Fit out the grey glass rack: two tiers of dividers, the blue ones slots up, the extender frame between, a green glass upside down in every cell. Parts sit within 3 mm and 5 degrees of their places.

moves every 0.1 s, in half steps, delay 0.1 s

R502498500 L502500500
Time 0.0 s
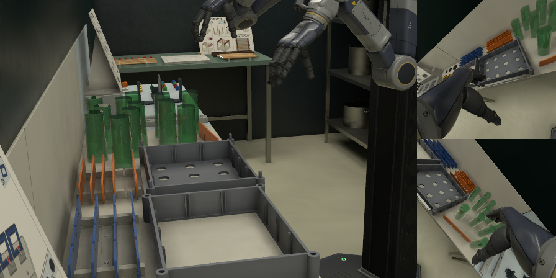C515 R500535669500600500413500451096t515488623i521606624m504606625r487607622l472604602e524524750 L545555591500600500587500549096t515512623i521394624m504394625r487393622l472396602e618558622

hold
Li501500500r500511501l500502501
Li502500500m501500500r500542494l502524507
Li502500500m502500500r502563467l506554496
Lr503549448l507560467
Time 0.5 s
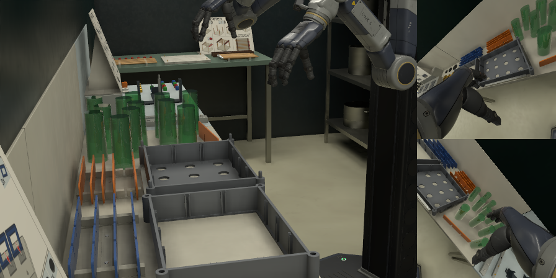C515 R500535669500600500413500451096t515488623i521606624m504606625r487607622l472604602e524524750 L545555590500600500587500549096t515512623i523395624m505394625r487426619l473413608e618558622

Ll505536455
Ll501509467
Lr500500496l500499486
Lr500500498l500499496
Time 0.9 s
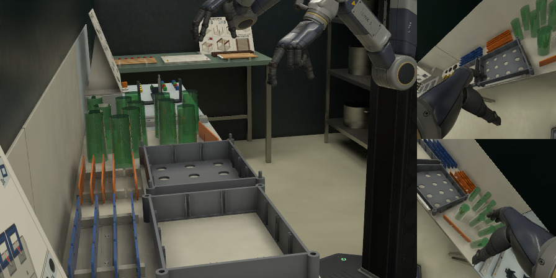C515 R500535669500600500413500451096t515488623i521606624m504606625r487607622l472604602e524524750 L545555590500600500587500549096t515512623i523394624m506394625r490461570l479462564e618558622

Lr500499496l500499497
Ri501500500r500489501l500498501
Ri502500500m501500500r500458494l502476507 Lr500500498
Rm502500500r502437467l506446496 Lr500500499
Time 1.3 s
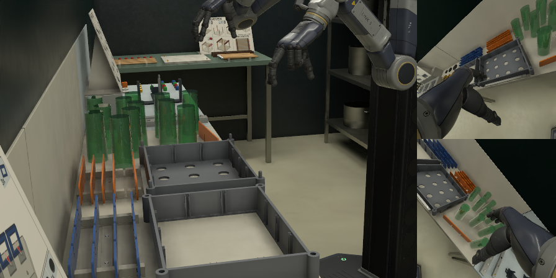C515 R500535669500600500413500451096t515488623i522605624m504606625r487598623l472602604e524524750 L545555590500600500587500549096t515512623i523394624m506394625r490460567l478461560e618558622

Rm502500500r503452448l507440467
Ri501500500l505464455
Rl501491467
Rl500501486
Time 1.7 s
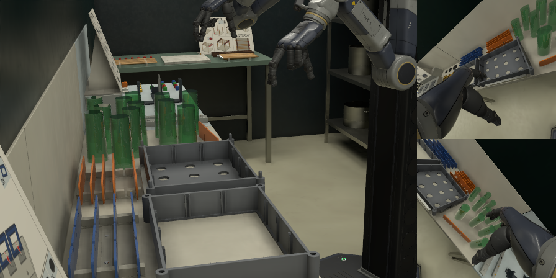C515 R500535669500600500413500451096t515488623i523605624m506606625r490540572l479537569e524524750 L545555590500600500587500549096t515512623i523394624m506394625r490460566l478461560e618558622

Rr500500498l500501496
Rr500500496l500501497 B502502499
B506508495
B512516490
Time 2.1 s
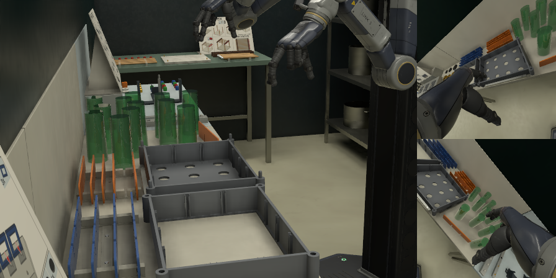C515 R500535669500600500413500451096t515488623i524605624m506606625r490540568l478539560e524524750 L544554590500600500587500549096t515512623i523394624m506394625r490460566l478461560e618558621

R503500493 B518523485
B525530481
B530537477
L502500498 B534542474
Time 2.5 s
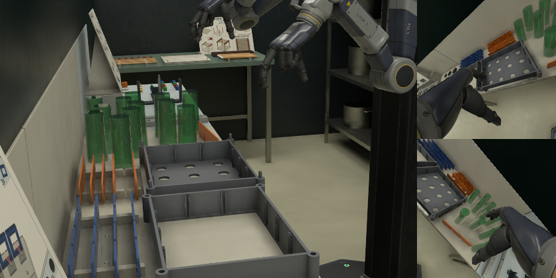C515 R497535661500600500411500455096t515488623i524605624m506606625r490540567l478539560e524524742 L538554580500600500589500545096t515512623i523394624m506394625r490460566l478461560e614558610

B537546471
B540549468
B542551467
B544552466
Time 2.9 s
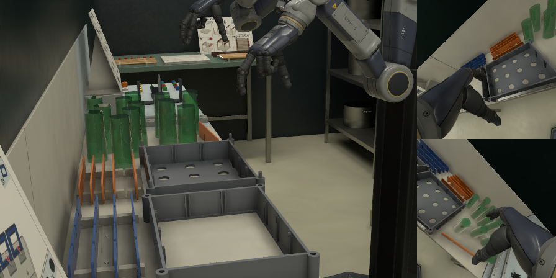C515 R491535647500600500407500464096t515488623i524605624m506606625r490540567l478539560e525524726 L524554562500600500593500536096t515512623i523394624m506394625r490460566l478461560e603558586

B544553466
B542552467
B540549469
B537545471
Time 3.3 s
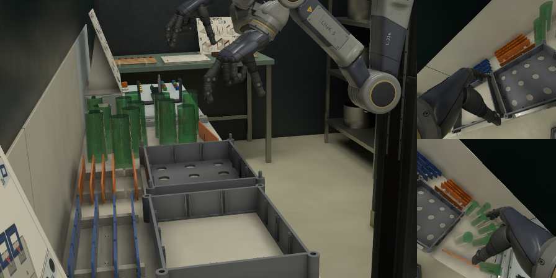C515 R482536631500600500404500473096t515488623i524605624m506606625r490540567l478539560e524524706 L506555544500600500596500527096t515512623i523394624m506394625r490460566l478461560e587558559

B533541474
B528536477
B524529481
B518522486
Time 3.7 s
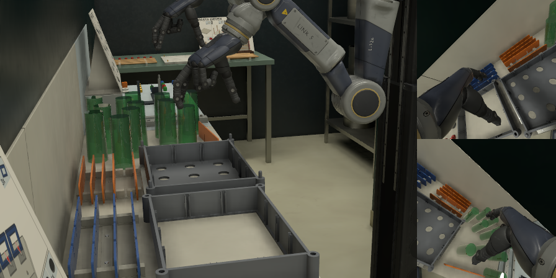C515 R474535620500600500402500481096t515488623i524605624m506606625r490540567l478539560e522524691 L492555531500600500598500519096t515512623i523394624m506394625r490460566l478461560e573558540

B512515491
B506508496
hold
hold
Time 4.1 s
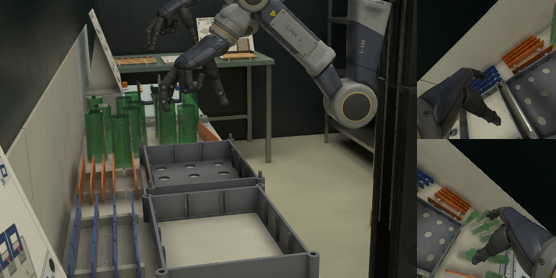C515 R472535616500600500401500483096t515488623i524605624m506606625r490540567l478539560e521524685 L487555527500600500599500517096t515512623i523394624m506394625r490460566l478461560e567558532

hold
hold
hold
hold
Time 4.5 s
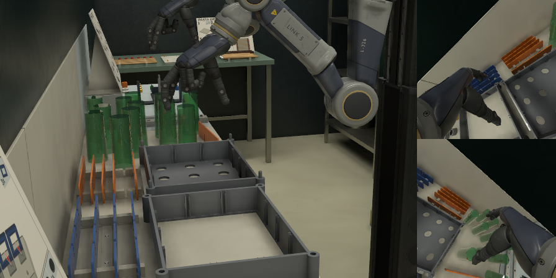C515 R472535617500600500401500483096t515488623i524605624m506606625r490540567l478539560e521524685 L487554528500600500599500517096t515512623i523394624m506394625r490460566l478461560e567558532

hold
hold
hold
hold
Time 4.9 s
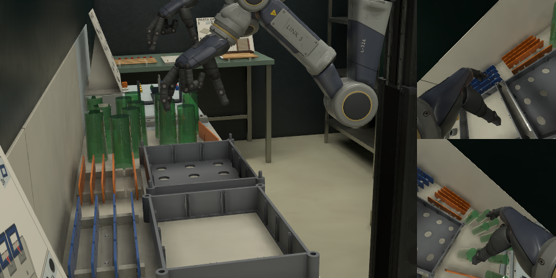C515 R472535617500600500401500483096t515488623i524605624m506606625r490540567l478539560e521524685 L487554528500600500599500517096t515512623i523394624m506394625r490460566l478461560e567558532

hold
L496498499500502502500
L489494498
L485490494503504504500e486496486
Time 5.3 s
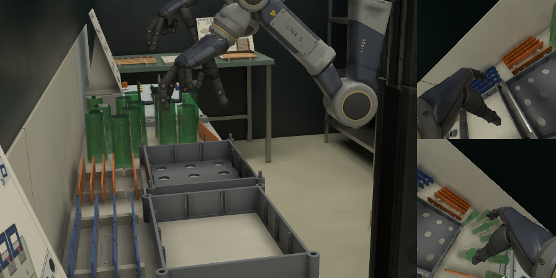C515 R472535617500600500401500483096t515488623i524605624m506606625r490540567l478539560e521524685 L486554528499600500599501516096t515512623i523394624m506394625r490460566l478461560e567558532

L478486491503506506500e484496476
L474484488501508508500e481494473
L471484484501508508500e481494469
L470484479501508508500e482490462
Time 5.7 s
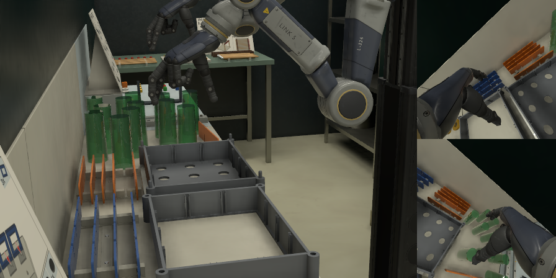C515 R472536617500600500401500483096t515488623i524605624m506606625r490540567l478539560e521524685 L481551526495600501599504511096t515512623i523394624m506394625r490460566l478461560e563557528

L471484470501508508500e482488454
L474486464499508506500e487486447
L479490457499508504500e493484442
L484496452498508502500e500484439
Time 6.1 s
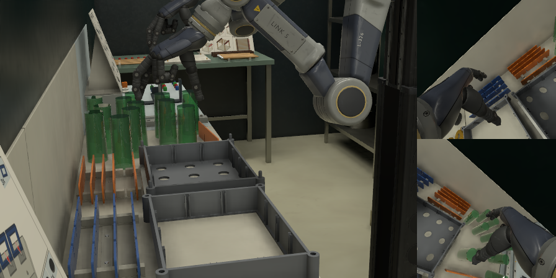C515 R472535617500600500401500483096t515488623i524605624m506606625r490540567l478539560e521524685 L474549520491600502599509505096t515512623i523394624m506394625r490460566l478461560e559554519

L491502447498506500500e508482438
L499508443498504498500e516480437
L506512440497502496500e520480440
L512516439499500494500e525480445
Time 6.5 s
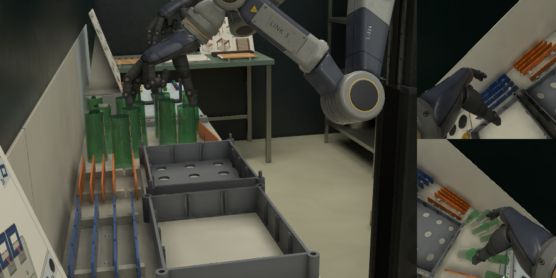C515 R472535617500600500401500483096t515488623i524605624m506606625r490540567l478539560e521524685 L472550508492600500600508501096t515512623i523394624m506394625r490460566l478461560e561550505

L517520442499500494500e528480451
L522520448499498494500e531482456
L523520454501498494500e528484463
L520516462501498494500e524486472
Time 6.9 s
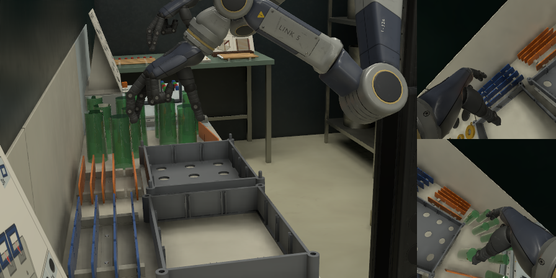C515 R472535617500600500401500483096t515488623i524605624m506606625r490540567l478539560e521524685 L475554495497600500600503502096t515512623i523394624m506394625r490460566l478461560e567546494

L517514471501498494500e517488479
L513508482e512492486
L507502491
L504500497
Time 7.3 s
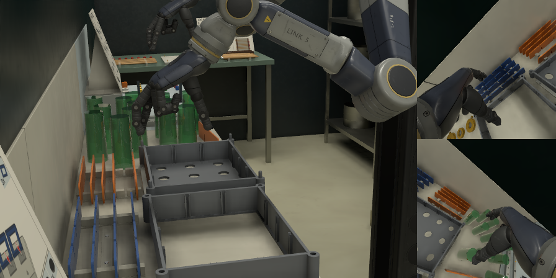C515 R472535617500600500401500483096t515488623i524605624m506606625r490540567l478539560e521524685 L478557490500600500600500503096t515512623i523394624m506394625r490460566l478461560e572544490

hold
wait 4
L504498501
hold
hold
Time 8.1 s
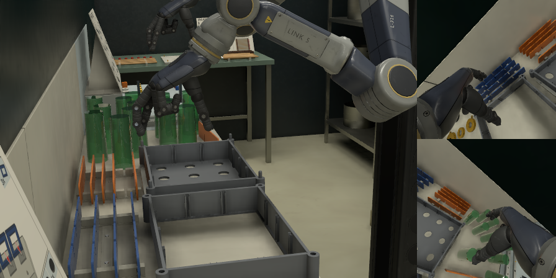C515 R472535617500600500401500483096t515488623i524605624m506606625r490540567l478539560e521524685 L479557490500600500600500503096t515512623i523394624m506394625r490460566l478461560e572544490

L502498502
hold
R502500502500498500500t500504501i500493501m500496500 L500500500t500496501i500507501m500504500
R500504510500492500500t500512501i500485501m500488500 L488508498500498500500t500488501i500515501m500512500
R497510521500484500500i500486500m500488500 L475516494498496502500i500514500m500512500
R495514531500474500500t500513500i500489500m500488500 L468522491498496502500t500487500i501511500m500512500
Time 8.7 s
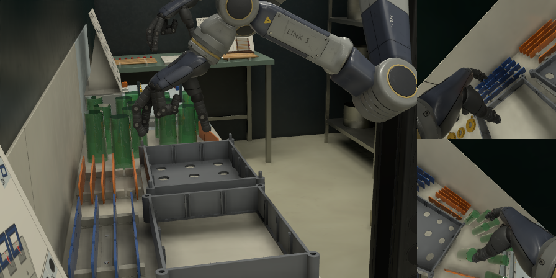C515 R472536618500600500402500480090t515493624i524597626m506601625r490540567l478539560e522524686 L478558489500600500600500503091t515507624i523403626m506399625r490460566l478461560e571544489

R492518540500466500500t500512500i500488500m500488500 L466524493500496502500t500488500i501512500m500512500
R493520544500464500500t500513500i500488500m500488500 L466524491501496504500t500487500i500513500m500512500
R493520544498464500500t500513500i500488500m500488500 L466522491499496504500t500487500i500512500m500512500
R493520542498462500500t500511500i500488500m500488500 L468522491499496504500t500489500i500512500m500512500
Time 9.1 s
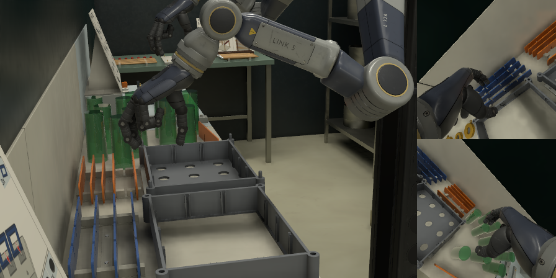C515 R470540625501600501409501458058t515509624i524580625m506584625r490540567l478539560e533527691 L470563488499600500600501506058t515491624i524420625m506416625r490460566l478461560e568543490

R491520542500462502500t500510500i500488500m500488500e533498517 L466524491499496504500t500490500i500512500m500512500
R491520544500462502500t500509500i500489500m500488500 L466524491499496504500t500491500i500505500m500512500
R491520544500464500500t500510500i500494500m500489500 L466522491500496502500t500490500i500505500m500505500
R493520544500464500500t500509500i500497500m500495500 L466522491500496502500t500497500m500505500
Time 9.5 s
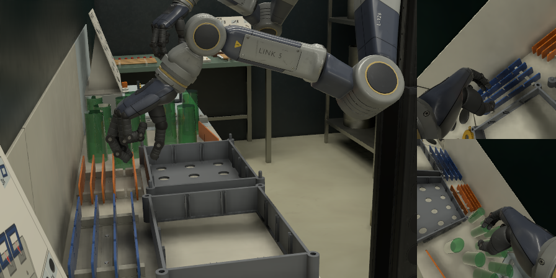C515 R468544635500600500424500435029t515523624i524565626m506569626r490540567l478539560e541528695 L462569486496600499600504509030t515477624i524434625m506431626r490460566l478461560e564543490

R493520544500462500500t500504500m500497500 L466524491499496504500t500496500
R491520542500462500500t500500499i500499500 L468524491499496504500t500497499i499502499m500502499e479490497
R491522542500462502500t500504499i500497499m500496499r500501498l501500499 L468522491499496504500t501490497i499505498m500505498r500499498l501500498
R493528542500462502500t500502500i500499500m500499500r500500499l501500500 L466524491499496504500t500499500i500501500m500501500r500499500l501500500
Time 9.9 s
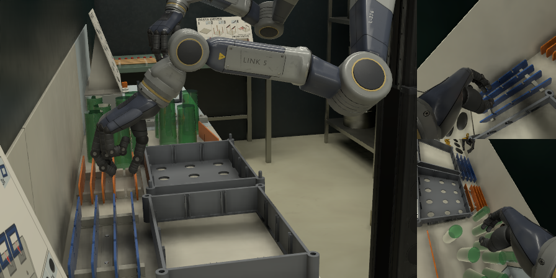C515 R465549644501600500445500416017t515530624i524562626m506563626r490540567l478539560e542527696 L454574484495600499599505512020t515471624i524437625m506436625r490460566l478461560e559541490

R494538539500464500500t500504499i500498499m500498499 L468524491500496502500t500495499i500502500m500503499r500500499l500500499
R493550534502470500500t500500501i500501500m500501500r500500501 L470526491500496502500t501491497i499504499m500505498r500500497l500500497
R496558525502478500500e493504495 L472530492499496504500t500503501i500498501m500498501r500500501l500500501
R500554512500488500500e499508494 L479536493i501496501l500500502
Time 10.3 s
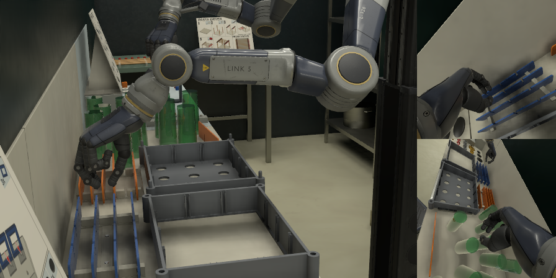C515 R463558653500600500469500405012t515533624i524560625m506560625r490540566l479539560e540526695 L446580482493600499599507515008t516463622i523441624m506440623r490460564l479461558e553539490

R503540506 L485538494498498502500l500500502
R504522501 L489538496500498502500
L494540499500498502500
L498538498
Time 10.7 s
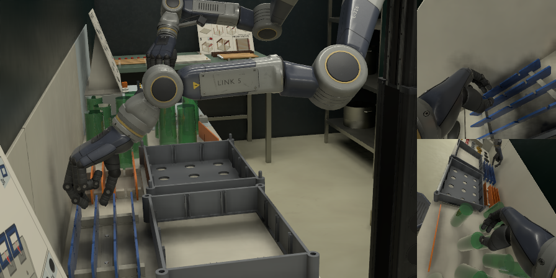C515 R463567654500600500474500403014t515532625i524561625m506561625r490540566l479539560e541528694 L442588481492600499598508516018t515470624i524437625m506436625r490459566l479461559e550538492

L502532500
L502518500
hold
R502498500
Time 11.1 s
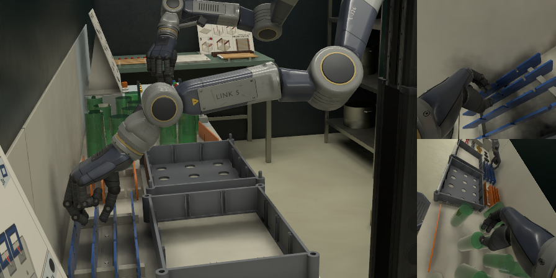C515 R463567654500600500474500404014t515532625i524561625m506561625r490540566l479539560e541528694 L441595480492600498598508517019t515470624i524437625m506436625r490459566l479461559e549539494

Lt500499500m500501500
Lt500494499i499502499m500503499r500500499
Lt500499500i499500500m501500500r500501500
Lt500495499i500502500m500502499r500500499
Lt500492497i500504499m500504498r500500497l500500497
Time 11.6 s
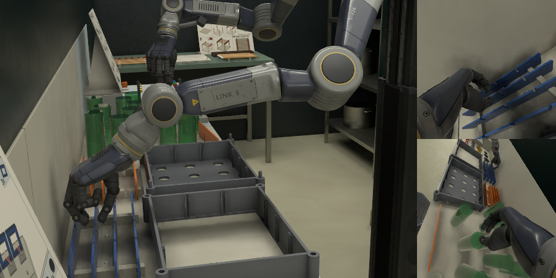C515 R463567654500600500474500404014t515532625i524561625m506561625r490540566l479539560e541528694 L441595480491600498598509517014t515467624i523438625m506438625r490460566l479461559e549539494

Lt500502500i500499500m500499500r500500501l501500500
Li500499500m500498501r500500501l500500501
Li500498501
hold
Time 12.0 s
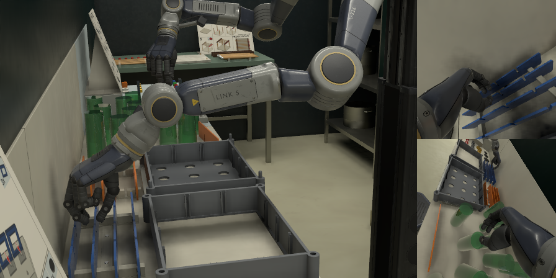C515 R463567654500600500474500404014t515532625i524561625m506561625r490540566l479539560e541528694 L441595481491600498598509517013t515466623i523438625m506438625r490460566l479461559e549539494

hold
R504498499
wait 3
L504512497
L506524497
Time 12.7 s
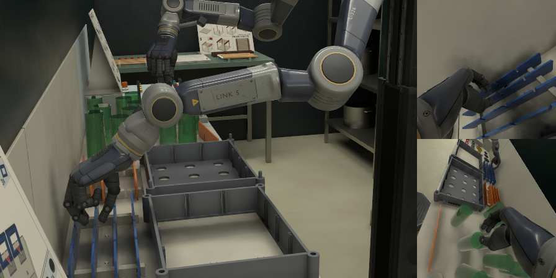C515 R463567654500600500474500404014t515532625i524561625m506561625r490540566l479539560e541528694 L441595481491600498598509517016t515468624i523438625m506438625r490460566l478461560e549539494

L504528499
L502526500
L504524499
L504518499
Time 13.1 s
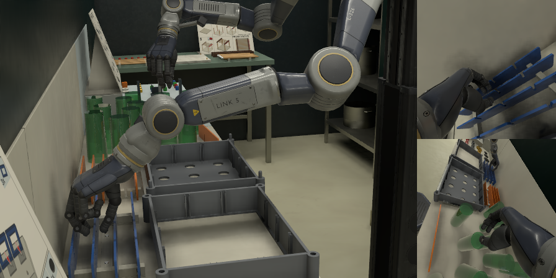C515 R463567654500600500474500404014t515532625i524561625m506561625r490540566l479539560e541528694 L441601480492600498598509517016t515468624i523438625m506438625r490460566l478461560e548539495

L504510501
hold
hold
L502498500t500497500i500504500m500504500
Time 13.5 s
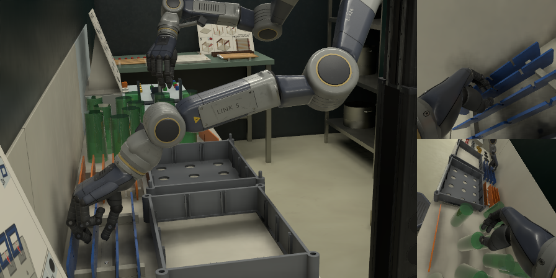C515 R463567654500600500474500404014t515532625i524561625m506561625r490540566l479539560e541528694 L442603480491600498598509517016t515468624i523438625m506438625r490460566l478461560e548540496

Li500505500
Lt500497501i500505500m500505500
Lt500497501
Lt499500500m500501500
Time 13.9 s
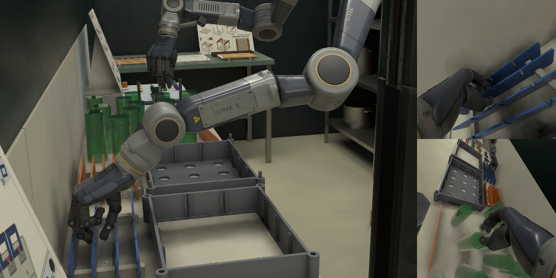C515 R463567654500600500474500404014t515532625i524561625m506561625r490540566l479539560e541528694 L442603480491600498598509517009t515466624i523442626m506442625r490460566l478461560e548540496

Lt500494498i500503499m500503499r500500499l501500499
Lt500495500i500505500m500504500r500500501l501500500
Li500505500m500504500r500500501
Lt500499500i500501500m500500499
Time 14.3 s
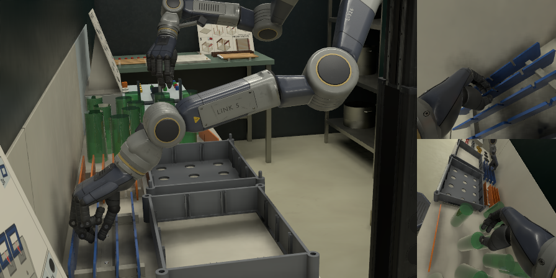C515 R463567654500600500474500404014t515532625i524561625m506561625r490540566l479539560e541528694 L442603480491600498598509517002t515462624i524445626m506445625r490460566l479461559e548540496

Lt501492497i499503498m500502498r500500498l500500499
Lt502486494i498506497m500505497r500500497l500500497
Lt502485493i498507496m499507497
Lt501485494i498509497m499508497r500500497l501500497
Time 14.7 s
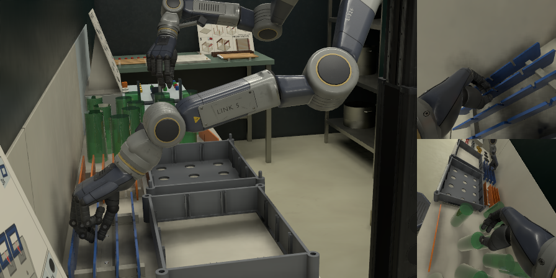C515 R463567654500600500474500404014t515532625i524561625m506561625r490540566l479539560e541528694 L442603480491600498598509517000t515460624i524446625m506445624r490460565l479461558e548540496

Lr500500497
Lr500500497l500500498
Lr500500497l500500498
hold
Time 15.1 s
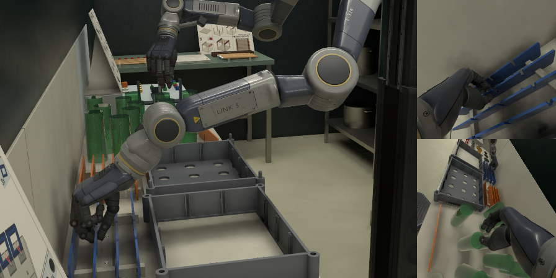C515 R463567654500600500474500404014t515532625i524561625m506561625r490540566l479539560e541528694 L441603480491600498598509517000t515461624i523447626m506446625r491460561l479460555e548540496

L504496499r500499497l500499498
L504482499
L502466500
L502446500r499499499l500499499e503490483
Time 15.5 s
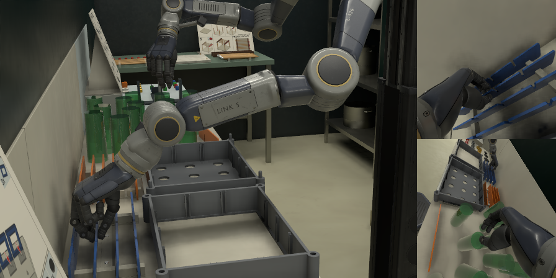C515 R463567654500600500474500404014t515532625i524561625m506561625r490540566l479539560e541528694 L442602480491600498598509517000t515461624i523447626m506446625r491459558l479460553e548540496

L502432500
L502436500
L502454500r500499499l500499499
L502476500
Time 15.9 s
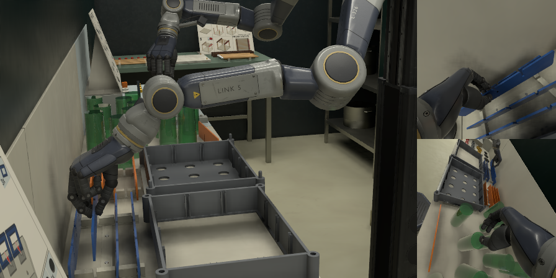C515 R463567654500600500474500404014t515532625i524561625m506561625r490540566l479539560e541528694 L442590480491600498598509517000t515461624i523447626m506447625r490459557l478459552e550538493

L502490500
hold
hold
L505484503
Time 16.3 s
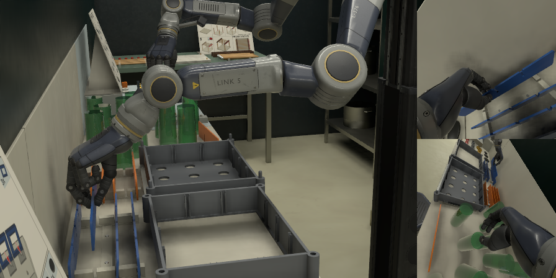C515 R463567654500600500474500404014t515532625i524561625m506561625r490540566l479539560e541528694 L442587480491600498598509517000t515461624i523447626m506447625r490458556l478458551e550538492

L506470509
L512464524
L519468543
L529480568
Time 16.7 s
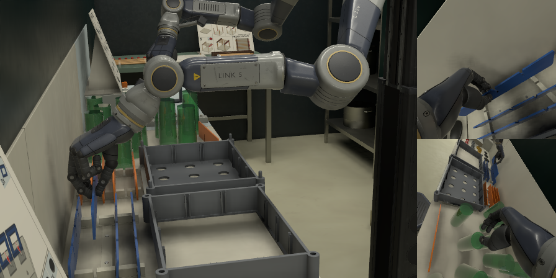C515 R463567654500600500474500404014t515532625i524561625m506561625r490540566l479539560e541528694 L443582482491600498598509517000t515461624i523447626m506447625r490458556l478458551e551538492

L536492585502500500500e526528522
L540498595e525528526
L540498597
L540500597
